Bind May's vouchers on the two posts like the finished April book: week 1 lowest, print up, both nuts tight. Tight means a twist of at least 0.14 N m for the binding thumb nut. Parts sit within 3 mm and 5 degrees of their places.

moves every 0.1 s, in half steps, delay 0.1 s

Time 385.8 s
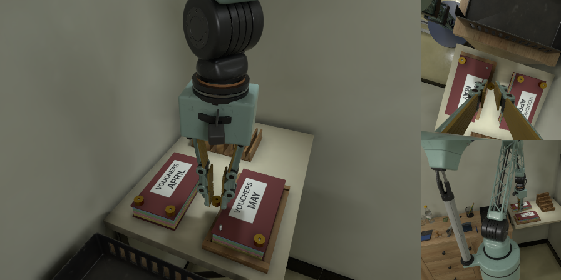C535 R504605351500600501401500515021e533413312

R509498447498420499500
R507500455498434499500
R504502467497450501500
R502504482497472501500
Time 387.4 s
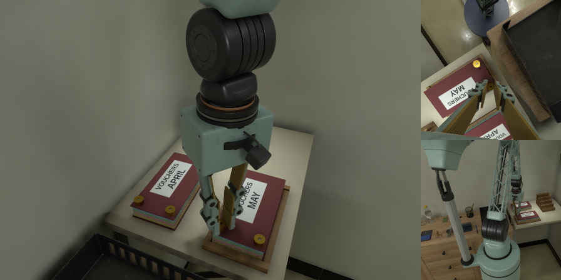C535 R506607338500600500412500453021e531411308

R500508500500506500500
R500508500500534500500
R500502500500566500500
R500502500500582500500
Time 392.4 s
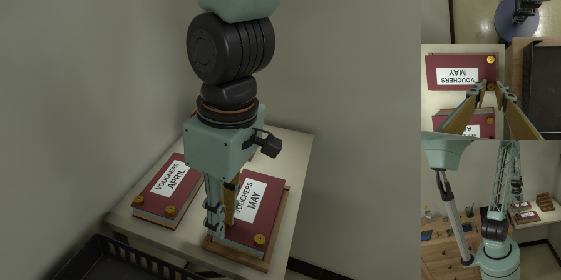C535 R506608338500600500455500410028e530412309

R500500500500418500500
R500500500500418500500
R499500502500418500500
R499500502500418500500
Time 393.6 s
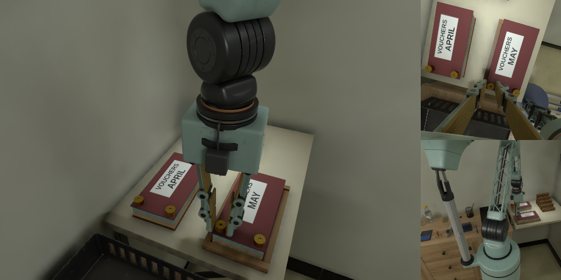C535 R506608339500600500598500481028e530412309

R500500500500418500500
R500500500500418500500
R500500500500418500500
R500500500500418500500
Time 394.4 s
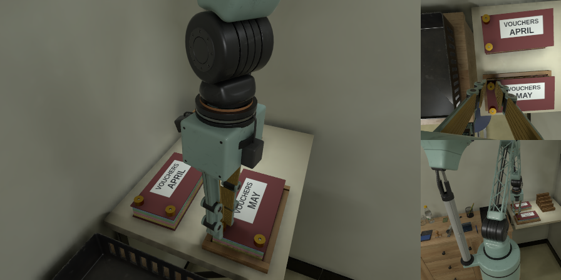C535 R506608339500600500550500586028e530412309

R500500500500418500500
R500500500501418498500
R500500500500418500500
R501498498500418500500
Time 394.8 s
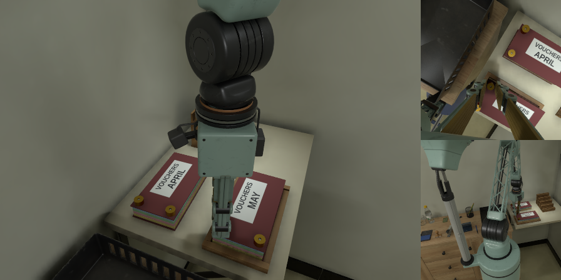C535 R506608339500600500491500600028e530412309

R500500500500420500500
R498500499500420500500
R500500500500418500500
R503500499500418500500
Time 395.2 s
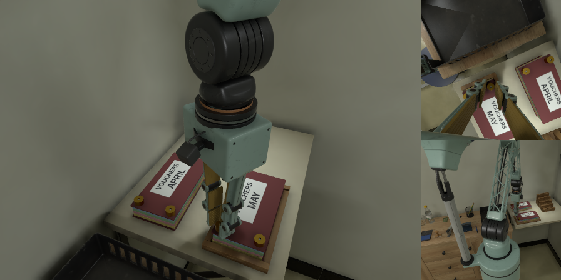C535 R506608338500600500436500576028e530412309

R501500498500420500500
R500500500500434500484
R500500500500466500500
hold
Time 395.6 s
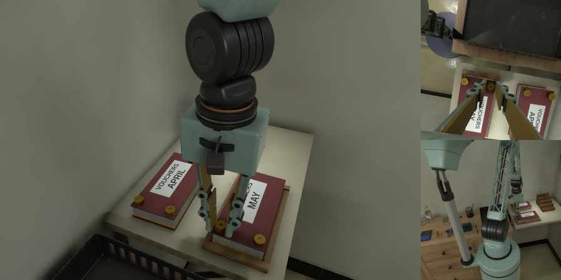C535 R506608338500600500404500529028e530412309

R500500500500500500500
hold
hold
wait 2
R500500500500534500500
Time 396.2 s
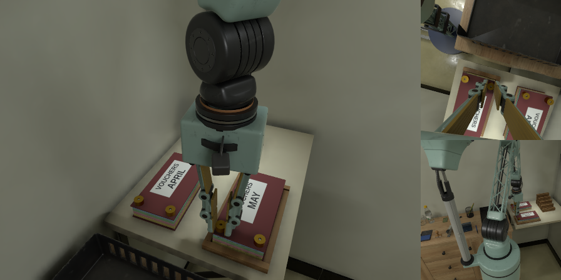C535 R506608338500600500403500525021e530412309

R500500500500568500500
R500500500500582500500
R500500500500582500500
R500500500500582500500
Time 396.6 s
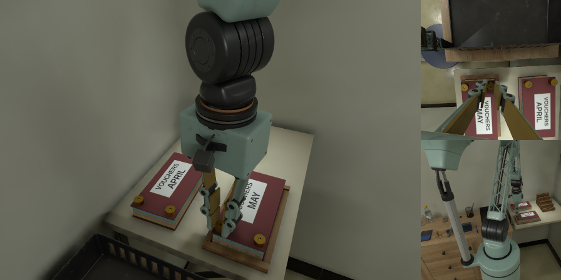C535 R506608338500600500421500561021e530412309

R500500500500582500500
R500500500500582500500
R500500500500582500500
R500500500500582500500
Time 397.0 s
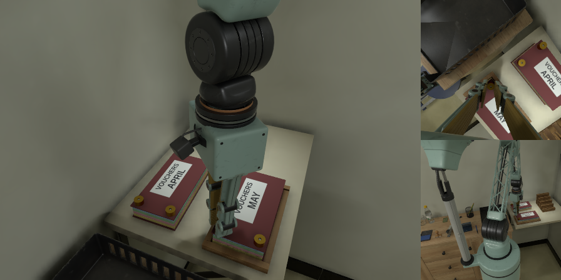C535 R506608338500600500471500596021e530412309

R500500500500582500500
R500500500500582500500
R500500500500582500500
R500500500500582500500
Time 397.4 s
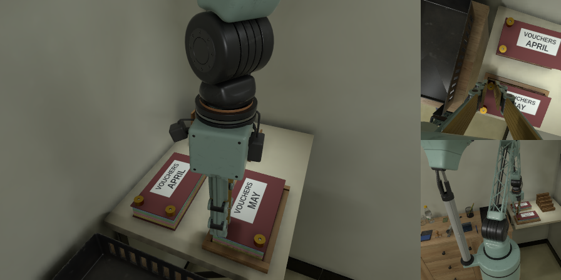C535 R506608339500600500531500595021e530412309

R500500500500582500500
R500500500500580500500
R500500500500580500500
R500500500500582500500
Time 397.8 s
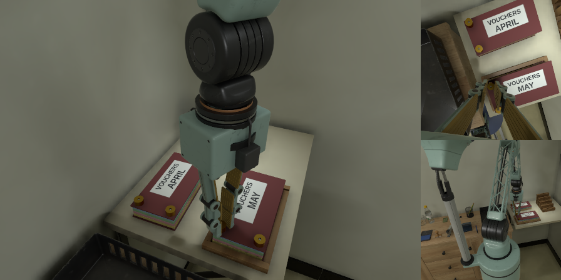C535 R506608339500600500580500560021e530412309

R500500500500582500500
R500500500500582500500
R500500500500582500500
R500500500500582500500
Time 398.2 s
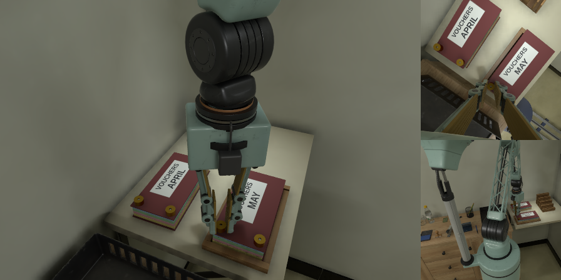C535 R506608339500600500600500503021e530412309

R500500500500582500500
R500500500500582500500
R500500500500580500500
R500500500500580500500
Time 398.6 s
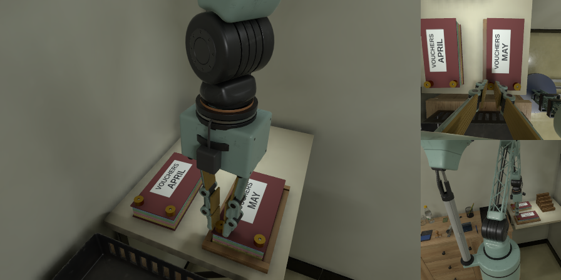C535 R506608339500600500583500444021e530412309

R500500500500582500500
R500500500500582500500
R500500500500582500500
R500500500500582500500
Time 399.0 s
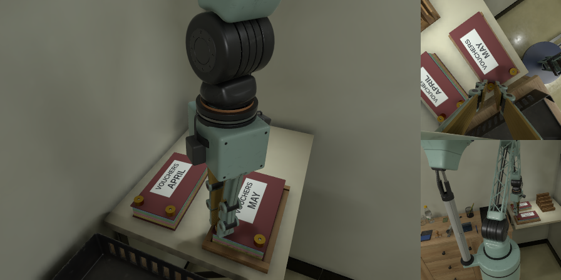C535 R507608339500600500536500407021e530412309

R500500500500582500500
R500500500500582500500
R500500500500582500500
R500500500500582500500
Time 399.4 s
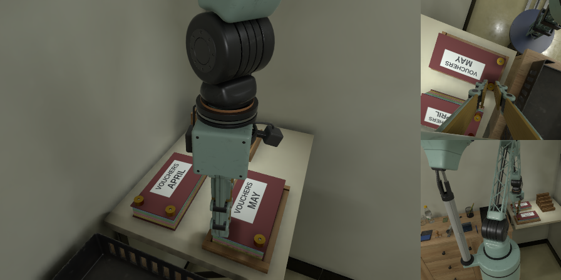C535 R507608339500600500476500403021e530412309

R500500500500566500510
R500500500500534500507
hold
hold
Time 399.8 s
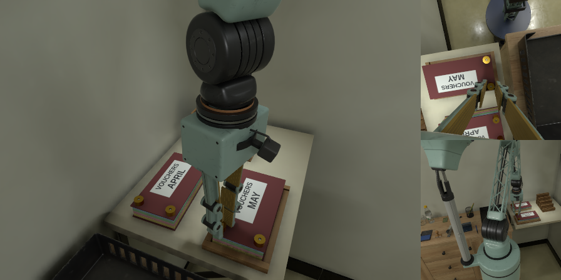C535 R506608339500600500435500424031e530412309

hold
hold
R500500500500466500500
R500500500500432500500
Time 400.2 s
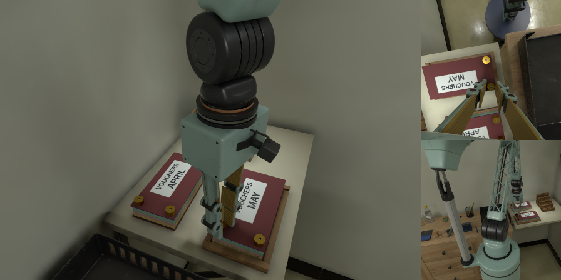C535 R507608338500600500435500424028e530412309

R500500500500418500500
R500500500500418500500
R500500500500418500500
R499500502500418500500
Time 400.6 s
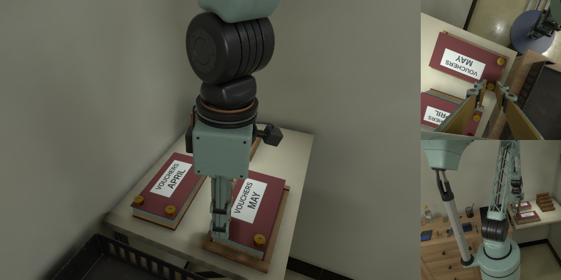C535 R507608338500600500493500400028e530412309

R499500502500418500500
R500500500500418500500
R500500500500418500500
R500500500500420500500
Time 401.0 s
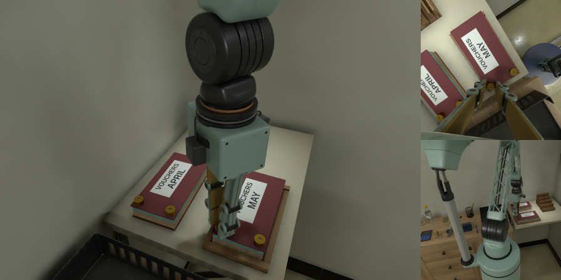C535 R506608339500600500552500414028e530412309

R500500500500418500500
R500500500500418500500
R499500502500418500500
R499500502500420500500
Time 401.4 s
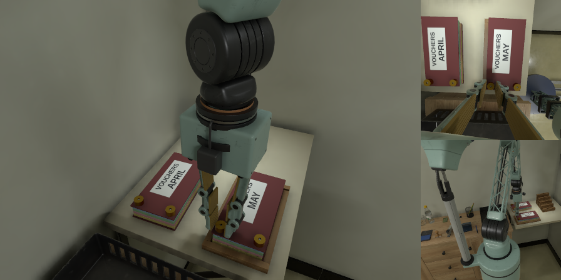C535 R506608339500600500592500460028e530412309

R500500500500420500500
R500500500500418500500
R500500500500418500500
R500500500500418500500
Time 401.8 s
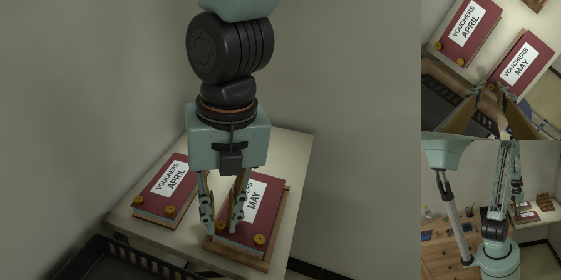C535 R506608339500600500598500520028e530412309

R500500500500418500500
R498500499500418500500
R498500499500418500500
R500500500500418500500
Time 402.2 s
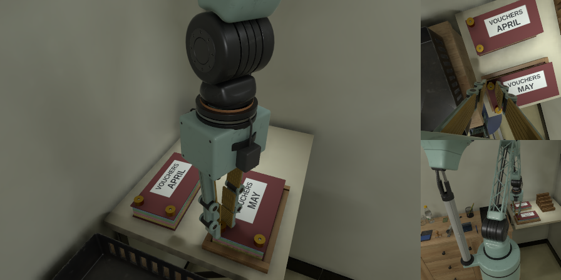C535 R506608339500600500574500567028e530412309

R500500500500418500500
R500500500500420500500
R500500500500418500500
R500500500500418500500
